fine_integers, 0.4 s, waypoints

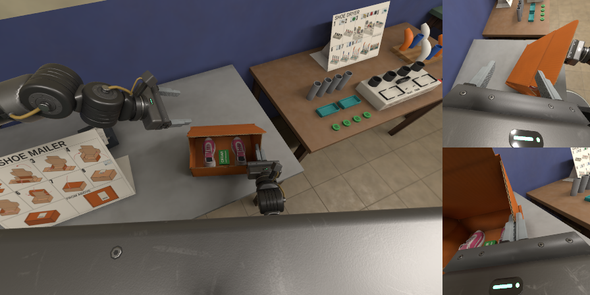R 454 -161 138, 99 1 -12, 1 -100 0, 2. L 493 98 335, 46 -66 -59, -89 -34 -31, 85. Base. Camera 115 -2 763, 49 -2 -87, -5 -100 0
45396,-16121,13802,-23447,-42,-20831,221,49302,9795,33457,20191,-16323,12634,8468,0,0,0

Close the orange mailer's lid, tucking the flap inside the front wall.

45508,-16128,13612,-23663,-17,-20621,0,48318,1156,32981,19797,-19578,9172,8468,-9,0,-2
